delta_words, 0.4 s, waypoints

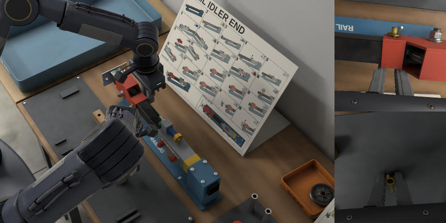R -130 1193 745, -10 99 -7, 57 0 -82, 14. L -55 1128 968, 1 100 1, -58 0 82, 14. Base. Camera 1206, 0 78 63, 100 0 0

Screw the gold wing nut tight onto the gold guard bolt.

R left 1 up 12 tipaway 0 close 14 L right 0 tipaway 0 close 14 B500500500
